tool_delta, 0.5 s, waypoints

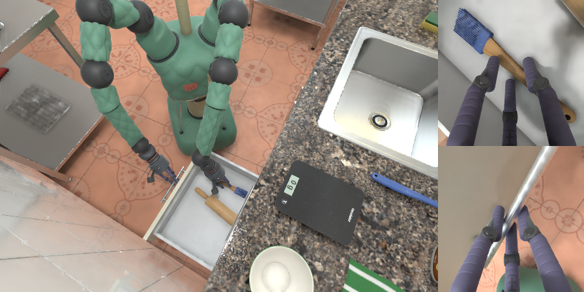R -223 1085 278, 57 65 -51, -80 28 -53, 19. L 20 1092 267, 44 87 -24, -80 25 -55, 34. Camera 1591, -1 92 39, 100 1 0

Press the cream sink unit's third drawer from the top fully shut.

R500499499500500500489 L529468416496504509528
